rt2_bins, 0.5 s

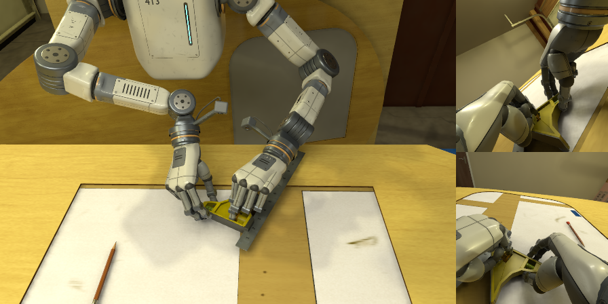R 489 120 36, 26 42 -87, 94 -31 13, 23, tips 15 28 123, 22 68 124, 6 65 125, -10 43 56, -22 42 51. L 514 173 43, 49 -35 -80, -67 44 -60, 0, tips 22 -44 80, 17 -49 125, 6 -44 75, -10 -40 66, -22 -39 60. Camera 945 215 599, -74 -8 -67, -6 100 -5

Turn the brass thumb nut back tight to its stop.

0 128 128 128 128 128 128 234 127 128 128 128 128 128 128 128 128 128 128 128 128 128 128 128 129 143 128 128 128 255 128 128 128 128 129 127 128 128 128 128 128 128 128 128 128
